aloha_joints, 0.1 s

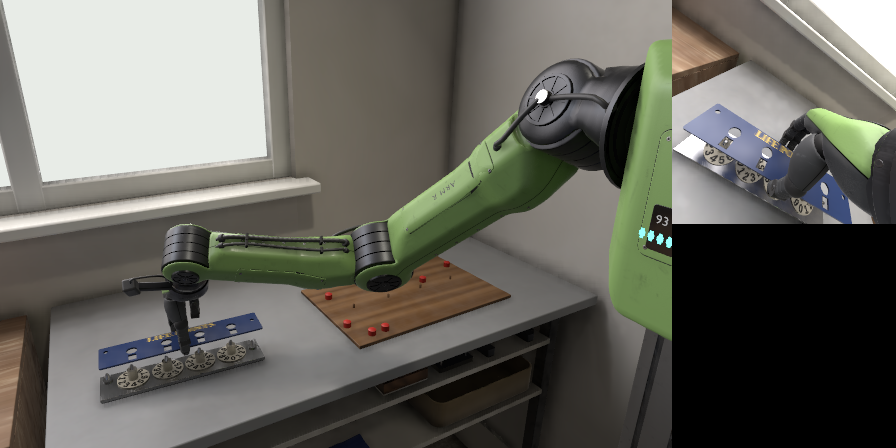R joints 22 40 75 -92 75, 490 -558 68, 0 -1 -100, 2 -100 1, 55, tips 15 12 124, 23 81 126, 6 81 125, -10 38 61. Torso joints 660. Base. Camera 527 223 538, -36 -87 -34, -92 39 -1
[0.389, 0.694, 1.315, -1.605, 1.311, 0.57, 0.015, 0.012, 0.124, 0.023, 0.081, 0.126, 0.006, 0.081, 0.125, -0.010, 0.038, 0.061, 0.660, 0.000, 0.000, 0.000]

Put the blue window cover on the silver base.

[0.388, 0.693, 1.316, -1.605, 1.312, 0.42, 0.016, 0.022, 0.123, 0.023, 0.075, 0.125, 0.006, 0.076, 0.124, -0.010, 0.039, 0.061, 0.655, 0.000, 0.000, 0.000]
